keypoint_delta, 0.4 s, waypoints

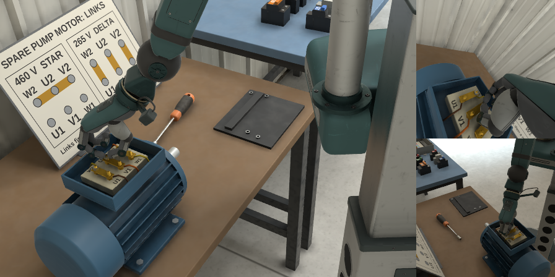R -238 662 752, -5 100 -7, -99 -4 9, 0, tips 17 36 106, 19 56 108, 6 44 71. Base. Camera 868, -4 64 77, 100 6 0

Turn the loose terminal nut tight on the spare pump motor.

R500500500505501500496501501t500497499i500505500m500500500
